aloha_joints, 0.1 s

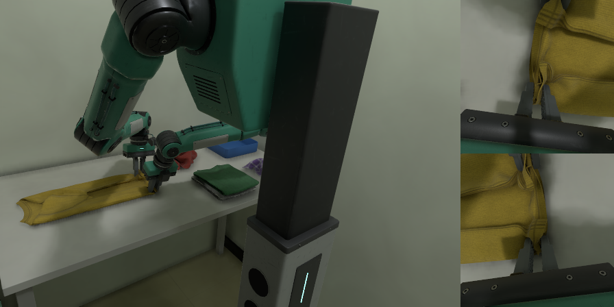R joints 34 12 -85 89 15 -74 82, 454 63 17, 36 9 -93, 4 -100 -9, 13. L joints 40 6 -56 58 38 -91 -140, 583 61 16, -17 9 -98, 2 100 9, 13. Torso joints 819. Base. Camera -491 520 603, 70 -60 -38, -62 -78 9
[0.693, 0.097, -0.983, 1.006, 0.662, -1.591, -2.440, 0.12, 0.600, 0.204, -1.481, 1.562, 0.267, -1.293, 1.427, 0.12, 0.819, 0.000, 0.000, 0.000]

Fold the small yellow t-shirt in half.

[0.690, 0.105, -0.983, 1.010, 0.663, -1.588, -2.444, 0.06, 0.601, 0.191, -1.481, 1.545, 0.274, -1.297, 1.422, 0.06, 0.818, 0.000, 0.000, 0.000]
